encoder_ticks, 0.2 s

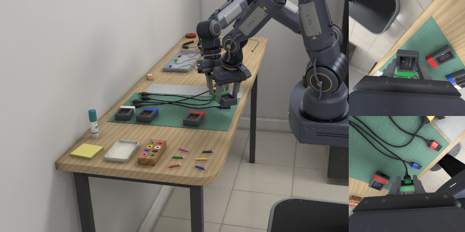R joints -7 59 43 83 -40 67 -67, 436 92 878, -16 20 -96, -78 -62 0, 33. L joints -19 18 -13 124 -10 31 -38, 391 146 879, 16 -20 -97, 78 62 0, 54. Torso joints 457. Base. Camera 117 1669 1484, 27 -88 -40, -96 -28 -4
1970,2722,2536,2992,1590,2814,1282,33,1832,2251,1901,3459,1932,2395,1619,54,457,0,0,2048

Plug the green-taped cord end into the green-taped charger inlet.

1970,2722,2535,2993,1590,2814,1283,36,1832,2250,1901,3459,1932,2396,1618,45,457,0,0,2048
